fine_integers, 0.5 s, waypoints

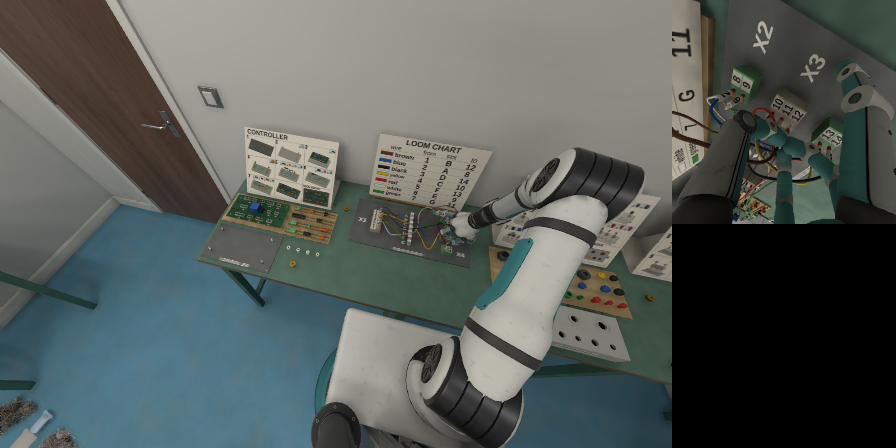R 628 -108 912, 21 25 -94, -88 46 -8, 1, tips 0 -9 132, 89 -29 145, 5 3 129, -5 8 135, -89 -29 145. Base. Camera 12 203 1760, 53 14 -83, 25 -97 0
62755,-10804,91190,-14769,23989,1490,53,0,-862,13234,8932,-2887,14478,540,328,12923,-524,835,13454,-8926,-2903,14532,0,0,0

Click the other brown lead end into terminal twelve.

62650,-10600,90587,-14769,23991,1493,0,0,0,12523,8938,-2897,14471,91,213,12659,156,-196,12516,-8915,-2906,14539,5,-10,-1
